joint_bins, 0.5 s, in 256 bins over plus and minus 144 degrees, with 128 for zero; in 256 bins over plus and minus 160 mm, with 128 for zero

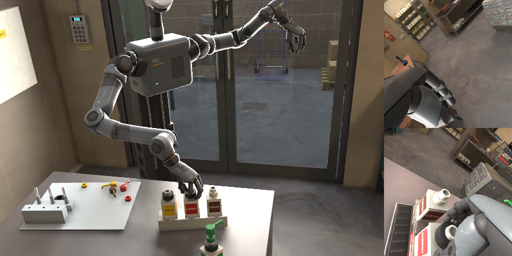R joints 25 50 -34 94 49 -53 10, 630 -256 1021, -1 -1 -100, 91 41 -1, 50, tips 17 13 124, 26 79 125, 6 80 125, -13 40 66. L joints -25 81 54 118 74 -91 37, 426 537 1380, 0 0 -100, -90 -44 0, 5, tips 17 -36 124, 24 -57 125, 6 -57 125, -13 -40 67. Torso joints 856. Base. Camera 1710 -928 1906, -76 49 -43, 57 82 -7

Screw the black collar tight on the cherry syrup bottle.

144 123 126 103 164 108 62 131 128 128 128 128 128 128 128 128 128 128 128 128 128 128 128 128 128 128 128 13 128 128 128 128 128 128 128 128 128 128 128 128 128 128 128 128
